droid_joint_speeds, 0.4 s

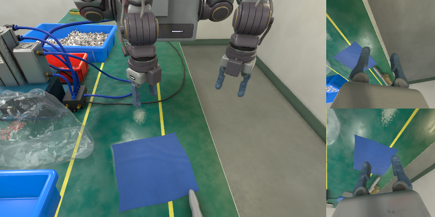R joints 138 0 44 96 39 -44 -39, 389 -54 171, -1 0 -100, -71 71 1, 47. L joints 155 -13 -5 109 -20 -46 -21, 386 179 190, -1 1 -100, 60 80 0, 47. Torso joints 391. Base. Camera 805 -46 494, -75 8 -66, 8 100 2

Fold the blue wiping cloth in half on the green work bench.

[-0.51, -0.19, -0.65, -0.68, -0.50, -0.09, -1.32, 0.52, -0.82, -0.09, 0.45, -0.88, 0.52, -0.04, -0.75, 0.52, 0.001, 0.000, 0.000, 0.000]
